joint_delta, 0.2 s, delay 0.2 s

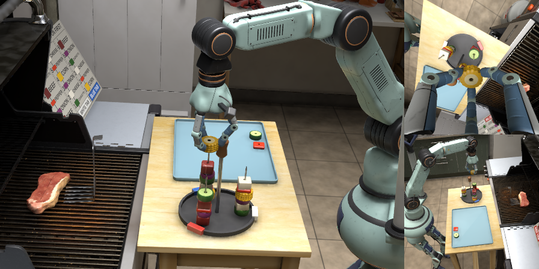R joints -47 24 66 -7 87 31, 379 381 1189, -1 -5 -100, 96 29 -2, 38, tips 0 -27 147, 23 13 147, -24 14 146. Torso joints 281. Base. Camera 18 1499 1832, 28 -83 -47, -94 -35 6

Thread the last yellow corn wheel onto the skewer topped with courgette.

R495503506503490506486t500508498i492493496m509495497
